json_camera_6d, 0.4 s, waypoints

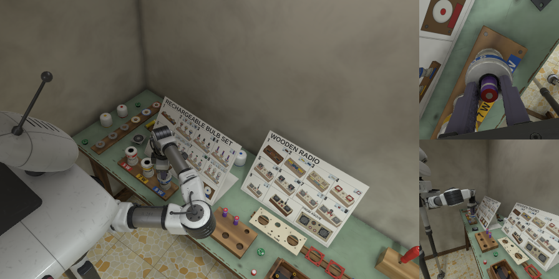R -188 137 1323, -8 67 74, 3 74 -67, 27. Base. Camera 1199, 7 -67 -74
{"arm": {"position": [-0.188, 0.137, 1.323], "rotation": [0.997, 0.025, 0.079, 0.034, 0.744, -0.667], "gripper": 0.027}, "base": [0.000, 0.000, 0.000]}

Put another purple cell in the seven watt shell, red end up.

{"arm": {"position": [-0.177, 0.113, 1.289], "rotation": [0.997, 0.026, 0.079, 0.034, 0.744, -0.667], "gripper": 0.032}, "base": [0.000, 0.000, 0.000]}
